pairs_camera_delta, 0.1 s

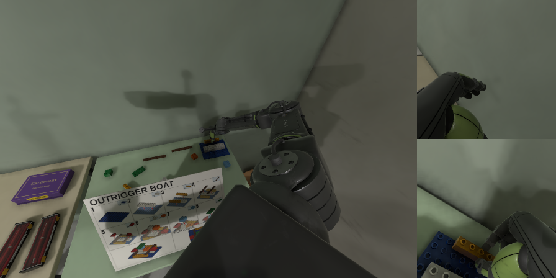R 20 3 909, -6 70 71, -23 -70 67, 2, tips 16 36 124, 15 61 125, 6 45 62, -10 43 56, -22 42 51. L -528 -17 199, 23 -39 89, 97 14 -19, 96, tips 15 12 123, 21 -106 124, 4 -106 125, -13 -107 122, -28 -104 102. Base. Head -50 46. Camera 688, 0 -70 -72

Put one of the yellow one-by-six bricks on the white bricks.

R: position x=+0 y=+5 z=+4 rotation rx=-0.1 ry=+0.1 rz=+0.0 grip=-2 thumb thumb_x=+3 thumb_y=+22 thumb_z=-9 index index_x=+4 index_y=-23 index_z=-9 middle middle_x=+0 middle_y=+0 middle_z=+1 ring ring_x=+0 ring_y=+0 ring_z=+1 little little_x=+0 little_y=+0 little_z=+0 | L: position x=+0 y=+0 z=+0 rotation rx=-0.1 ry=+0.0 rz=+0.0
